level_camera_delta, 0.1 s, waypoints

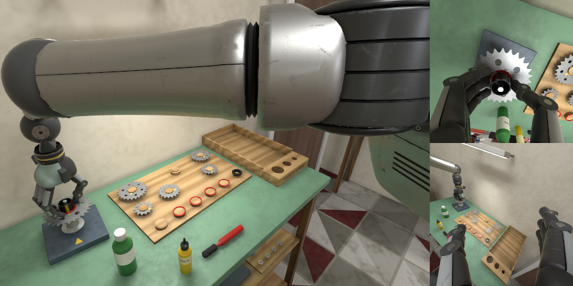R 351 66 749, -92 28 28, 19 -31 93, 126, tips 0 -75 145, 23 74 147, 0 74 147, -23 74 147. L -391 486 515, -1 100 -1, 59 1 81, 35, tips 0 25 142, 23 -26 146, 0 -28 146, -23 -26 145. Base. Camera 603, 1 49 87, 100 -2 0

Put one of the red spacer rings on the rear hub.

R500500501500500500500 L501460503501500500566t500536503i500464501m500467501r500464501 B500500500
